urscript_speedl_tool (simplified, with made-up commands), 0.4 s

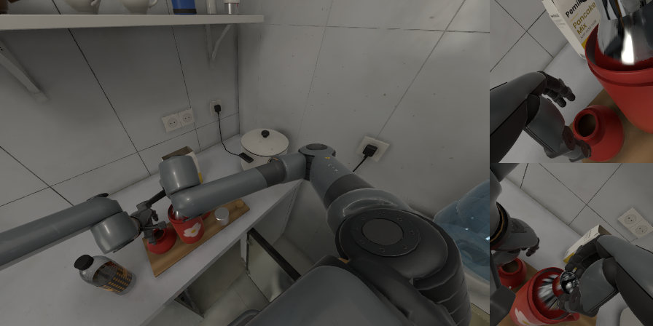R -219 445 314, 0 100 0, -65 0 76, 36, tips 16 19 124, 26 72 125, 6 71 124, -14 65 121. L -330 573 276, 0 100 0, 42 0 -91, 72, tips 17 -2 124, 28 -90 125, 6 -91 125, -17 -91 121. Base. Camera 678, 0 67 74, 100 0 0

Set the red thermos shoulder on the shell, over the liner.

right: speedl(in_tool([-0.142, -0.007, -0.021, 0.73, 0.50, -0.15]), a=5)
right: rq_move(106)
right: set_thumb([0.000, -0.023, 0.000])
right: set_index([0.003, 0.024, 0.000])
right: set_middle([0.000, 0.027, 0.000])
right: set_ring([-0.003, 0.033, 0.000])
left: speedl(in_tool([0.007, -0.001, 0.008, 0.00, -0.01, 0.11]), a=5)
left: rq_move(64)
left: set_thumb([0.000, 0.000, 0.000])
left: set_index([0.000, 0.000, 0.000])
left: set_middle([0.000, 0.000, 0.000])
left: set_ring([0.000, 0.000, 0.000])
set_base([0.000, 0.000, 0.000])
